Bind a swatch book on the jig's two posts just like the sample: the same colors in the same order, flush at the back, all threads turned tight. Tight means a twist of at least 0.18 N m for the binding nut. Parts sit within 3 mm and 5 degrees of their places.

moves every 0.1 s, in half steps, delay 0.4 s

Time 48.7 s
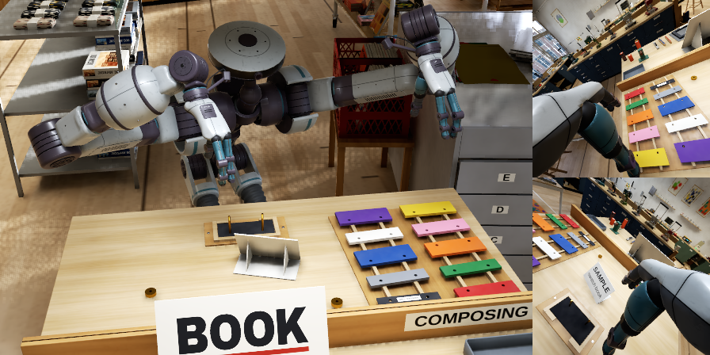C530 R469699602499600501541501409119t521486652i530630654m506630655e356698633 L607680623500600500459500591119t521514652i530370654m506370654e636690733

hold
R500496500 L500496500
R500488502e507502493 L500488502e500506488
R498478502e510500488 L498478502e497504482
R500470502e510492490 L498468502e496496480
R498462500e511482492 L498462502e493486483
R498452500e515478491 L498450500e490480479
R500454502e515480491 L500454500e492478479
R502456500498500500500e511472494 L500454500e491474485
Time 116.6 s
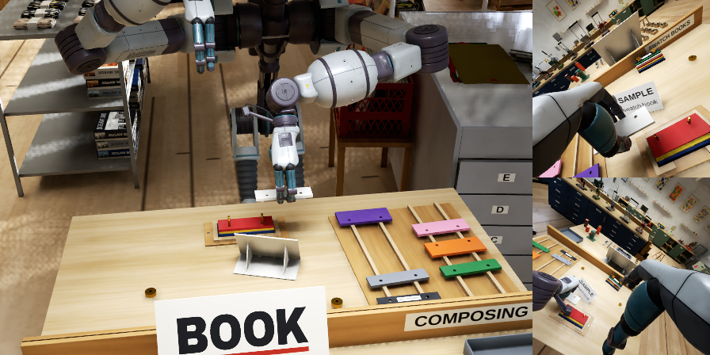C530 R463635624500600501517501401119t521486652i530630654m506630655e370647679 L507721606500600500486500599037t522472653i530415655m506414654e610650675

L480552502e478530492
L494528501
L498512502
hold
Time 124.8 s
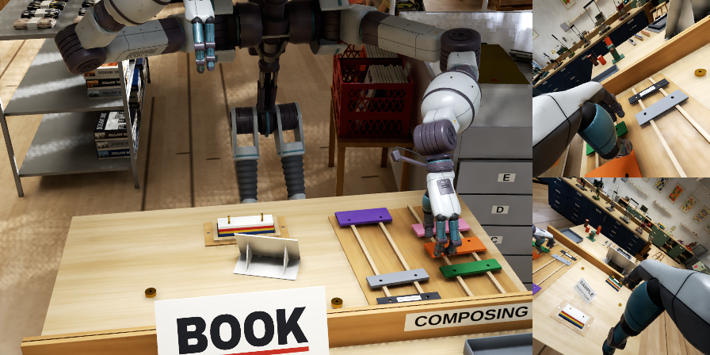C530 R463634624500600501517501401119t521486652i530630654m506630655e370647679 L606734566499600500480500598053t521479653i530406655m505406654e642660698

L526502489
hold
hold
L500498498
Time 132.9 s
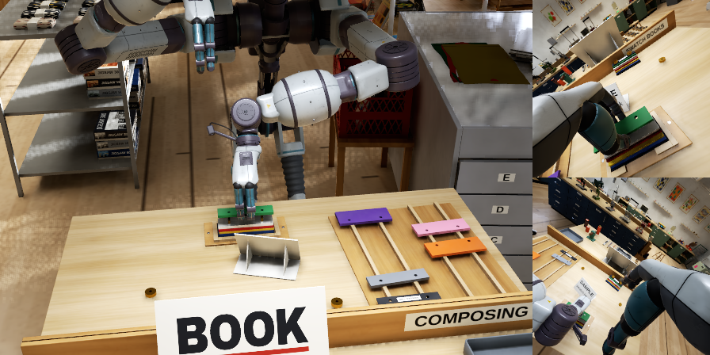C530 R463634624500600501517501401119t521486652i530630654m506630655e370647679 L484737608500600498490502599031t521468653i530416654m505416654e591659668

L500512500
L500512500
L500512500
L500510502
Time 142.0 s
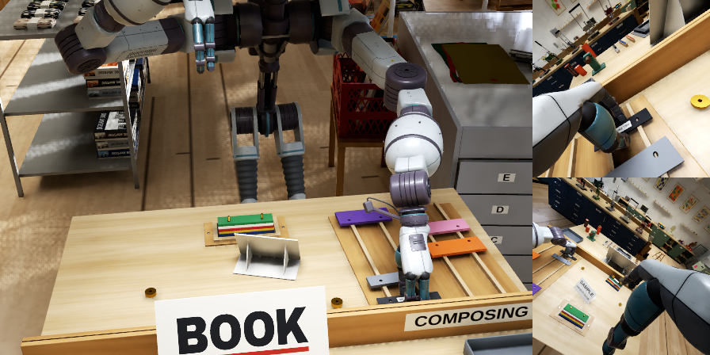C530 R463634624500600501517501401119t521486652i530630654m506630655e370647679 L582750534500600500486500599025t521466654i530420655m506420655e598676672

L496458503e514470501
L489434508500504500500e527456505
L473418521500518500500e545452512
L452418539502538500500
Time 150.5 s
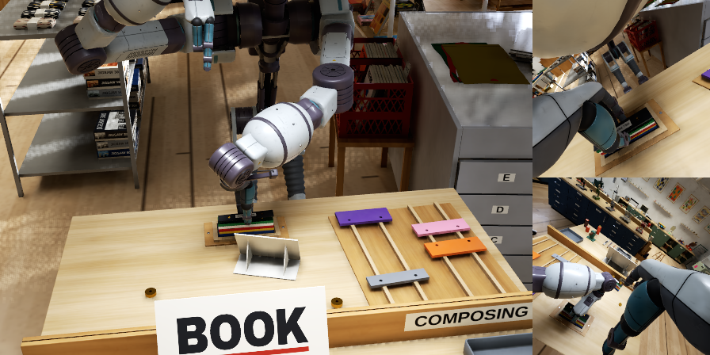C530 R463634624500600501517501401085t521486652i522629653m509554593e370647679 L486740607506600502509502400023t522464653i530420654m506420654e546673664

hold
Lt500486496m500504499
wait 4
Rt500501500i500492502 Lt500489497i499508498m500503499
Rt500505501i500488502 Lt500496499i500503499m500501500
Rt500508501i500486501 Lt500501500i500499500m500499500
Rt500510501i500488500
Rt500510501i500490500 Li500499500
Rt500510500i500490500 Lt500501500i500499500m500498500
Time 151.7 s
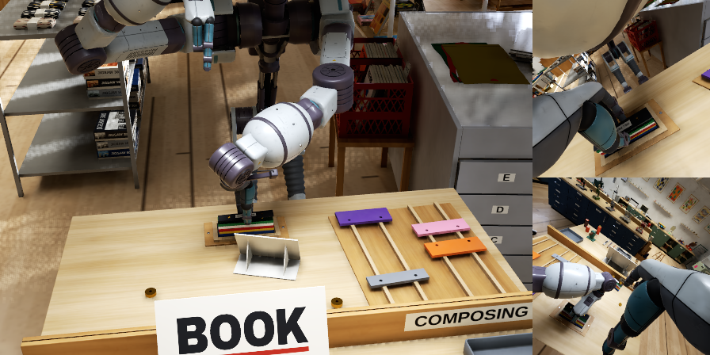C530 R463634624500600501517501401082t521487652i522625654m509554593e370647679 L486740607506600502509502400023t522464653i530420654m506420654e546673664

Rt500511500i500489500 Lt500502500i500497500m500496500
Rt500511500i500489500 Lt500506500i500494500m500492501
Rt500511500i500489500 Li500495500m500492501
Rt500511500i500489500 Lm500492501
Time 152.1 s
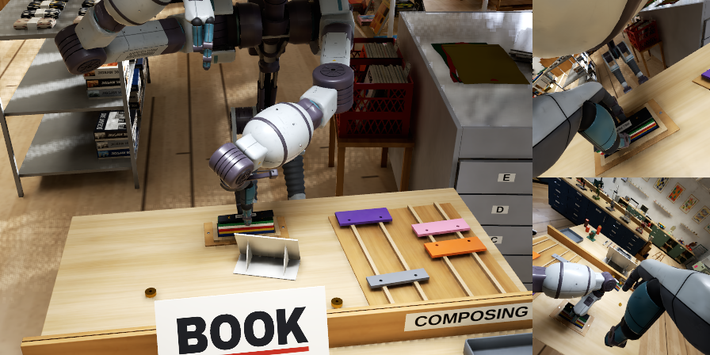C530 R463634624500600501517501401063t522499653i522609654m509554593e370647679 L486740607506600502509502400026t522466653i530419655m506420654e546673664

Rt500510500i500495500 Lt499501500m500498500
Rt500510500i500496500 Lm500502500
Rt500510500i500498500
Rt500503499i501494499m500500499
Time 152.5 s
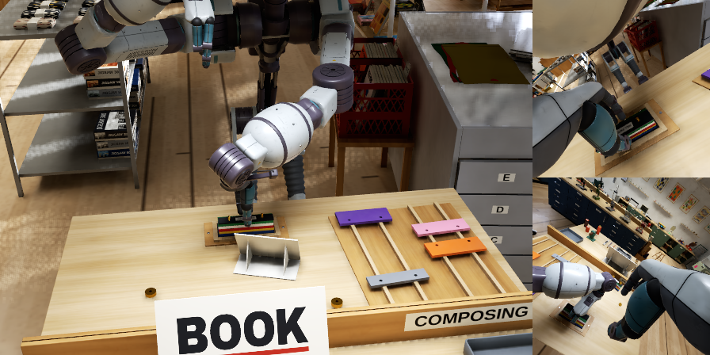C530 R463634624500600501517501401042t522512653i522595654m509554593e370647679 L486740607506600502509502400038t522471653i530413655m506412655e546673664

Rt500499500i500499500m500501500
Rt500501500
Rt500503500i500499500
Rt500512498i501490498m500500497
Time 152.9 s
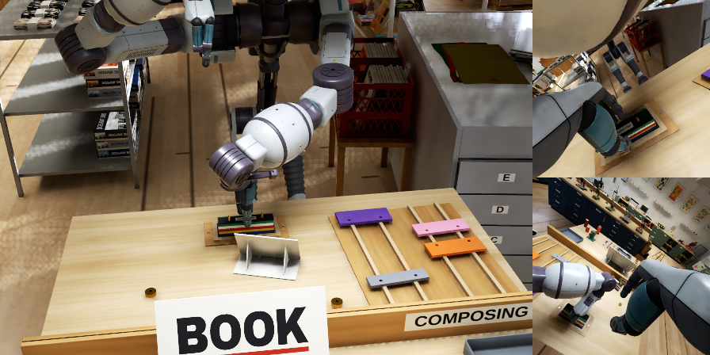C530 R463634624500600501517501401028t522524653i522590654m509554593e370647679 L486740607506600502509502400039t521472653i530413655m506412655e546673664

Rt500502500i500501500m500499500
hold
Ri499506501m500500502
hold
R500502500
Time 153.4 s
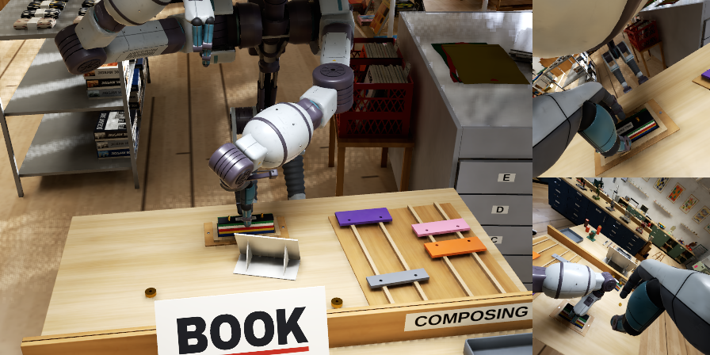C530 R463634624500600501517501401023t522527653i523586654m509555592e370647679 L486740607506600502509502400039t521472653i530413655m506413655e546673664

R497508494
R493520485e484498515
R486540470e476498525 L500494500
R479560455e474512525 L500484500
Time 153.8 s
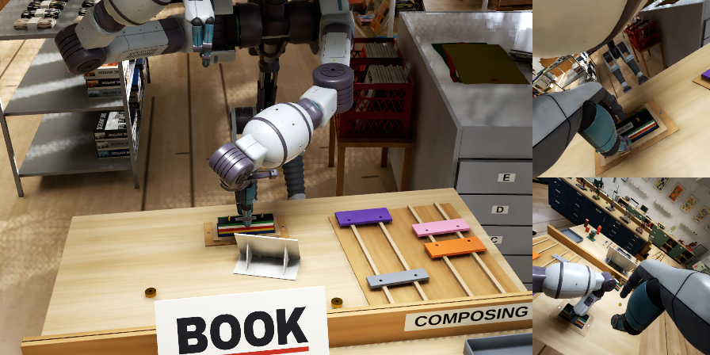C530 R463634624500600501517501401025t521527653i522589654m509554593e370647679 L486740607506600502509502400039t521472653i530413655m506413655e546673664

R475576444 L500468500
R472586436 L505458503500498500500
R471588434 L520446510500488500500e554470494
R471588434498502500500 L541444521502472500500e593472497
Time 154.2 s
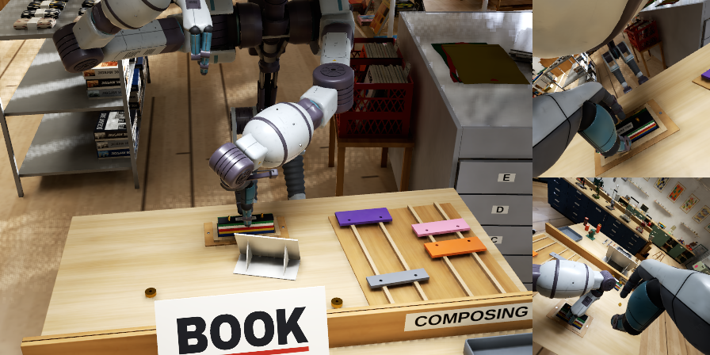C530 R461640620500600501517501401025t521527653i522589654m509554593e368647682 L486739607506600502509502400039t521472653i530413655m506413655e546673664

R474588436 L548452526502452500500e618484500
R474588436 L546464526502438500500e627498507
R471590434 L541472523502430500500e627504513
R471588432 L536474520502428502500e626502521
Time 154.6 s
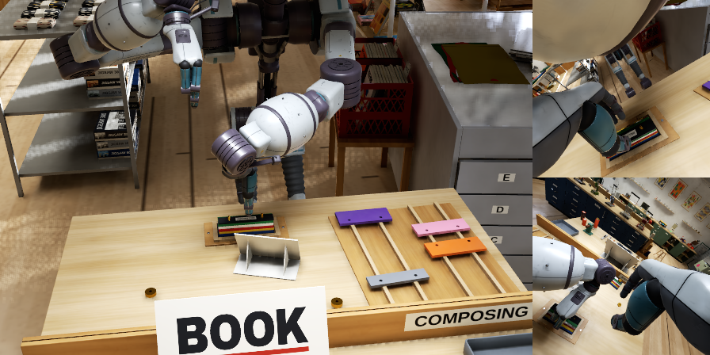C530 R455657607500600501517501401025t521527653i522589654m509554593e363654685 L488730609507600502514501401038t521472653i530413655m506413655e551669663

R471588434498502498500 L534474518502428502500e624500530
R472590436 L535478522502428502500e622500534
R472588436 L535478522502428502500e621496540
R472588436 L537478522502430502500e619488547
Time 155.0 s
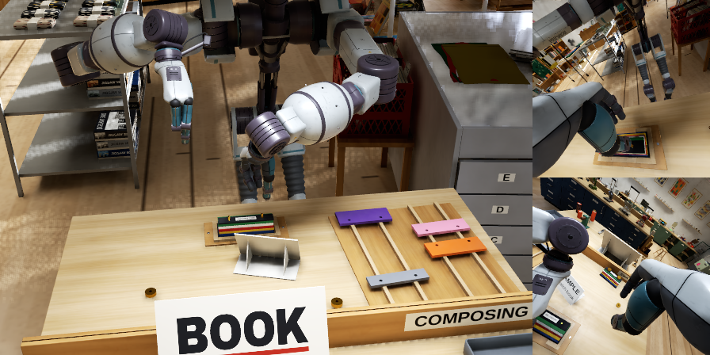C530 R450675594500600501516501401025t521527653i522589654m509554593e362661687 L497722614507600505554500416038t521471653i530413655m506413655e576666665

R471588434 L536478520500430502500e611482551
R471588434498502500500 L536478520500428500500e606476554
R471590434 L535478522500428500500e600468557
R471590434 L535480522500428500500e593460560
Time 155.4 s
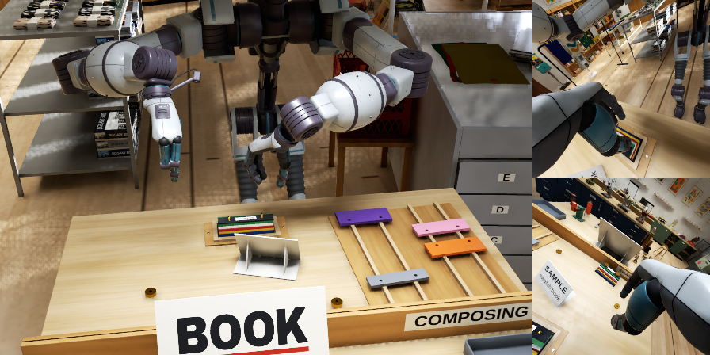C530 R444693581500600501515501401025t521527653i522589654m509554593e362667687 L503717618504600508587500451038t521471653i530413655m506413655e600665671

R471588434 L534476520500428500500e582450560
R471586434 L534476520500430500500e572444558
R473592434 L535480522498430500500e561438556
R473588434498502500500 L535478522498430498500e551432554
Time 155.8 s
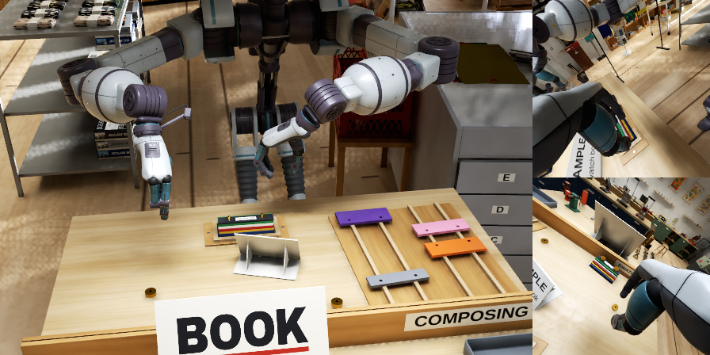C530 R438712568500600501515501401025t521527653i522589654m509554593e365673685 L510713622501600509600499499038t521471653i530413655m506413655e621660681

R476580437 L535476522498430498500e540432550
R478572445 L533476522500430498500e528436542
R482556459 L533478522500430498500
R489536474 L532476520499430496500
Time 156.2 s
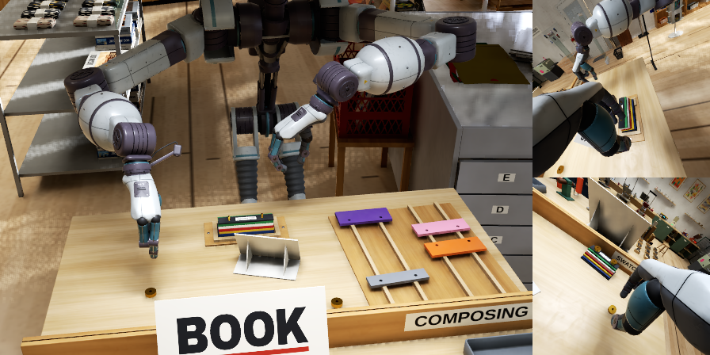C530 R432730554500600501515501401025t521527653i522589654m509554593e370679680 L517708626498600508588498547038t521471653i530413655m506413655e635648693

R495514487 L534476520499430496500
L533476522497428494500e496460509
L535476522497428494500e486460501
L532476520499430494500e479454496
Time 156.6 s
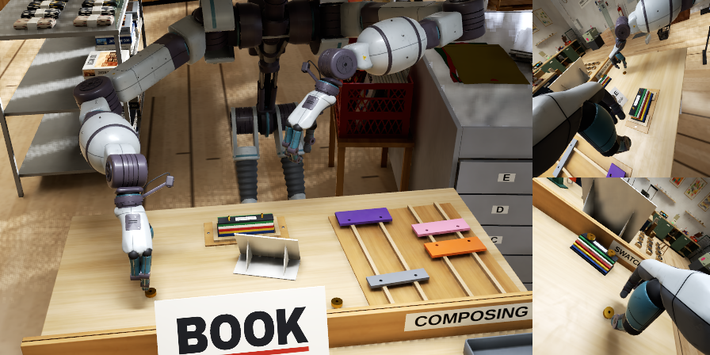C530 R427743544500600501514501401025t521527653i522589654m509554593e377685675 L524704630496600506556498583038t521471653i530413655m506413655e642636702

R500502500 L532480520501430494500
L532478520499430494500
L539472523499434494500e470460489
L544470528501440494500e475458497
